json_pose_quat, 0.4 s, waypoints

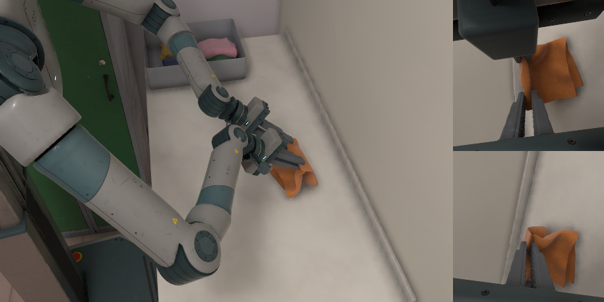R 682 -138 106, 79 4 -62, -62 0 -79, 8. L 683 -54 107, 76 -28 -59, -62 0 -79, 12. Base. Camera 258 -855 1029, 20 65 -73, 95 -30 -1
{"right": {"position": [0.682, -0.138, 0.106], "rotation": [0.321, -0.641, 0.631, -0.297], "gripper": 0.008}, "left": {"position": [0.683, -0.054, 0.107], "rotation": [0.218, -0.586, 0.673, -0.395], "gripper": 0.012}, "base": [0.000, 0.000, 0.000]}

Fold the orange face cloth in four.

{"right": {"position": [0.683, -0.140, 0.107], "rotation": [0.329, -0.637, 0.632, -0.294], "gripper": 0.004}, "left": {"position": [0.683, -0.055, 0.110], "rotation": [0.225, -0.585, 0.677, -0.385], "gripper": 0.007}}
